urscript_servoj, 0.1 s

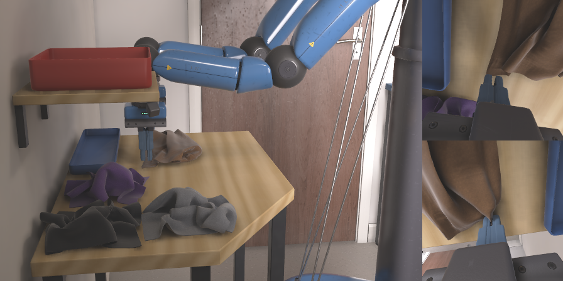R joints -8 32 68 0 -100 -82, 616 -143 30, 0 0 -100, 100 0 0, 2. L joints -8 34 65 2 -98 -82, 631 135 35, 1 -3 -100, -100 0 -1, 5. Torso joints 681. Base. Camera 638 1354 402, -13 -96 -27, -99 13 0
servoj([-0.1351, 0.5545, 1.1872, 0.0003, -1.7457, -1.4361]) # right
rq_move(249) # right
servoj([-0.1338, 0.5928, 1.1381, 0.0303, -1.7139, -1.4335]) # left
rq_move(242) # left
set_torso([0.681])
set_base([0.000, 0.000, 0.0000])

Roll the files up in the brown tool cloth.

servoj([-0.1352, 0.5556, 1.1842, 0.0002, -1.7439, -1.4360]) # right
rq_move(255) # right
servoj([-0.1287, 0.5877, 1.1967, 0.0577, -1.7519, -1.4319]) # left
rq_move(150) # left
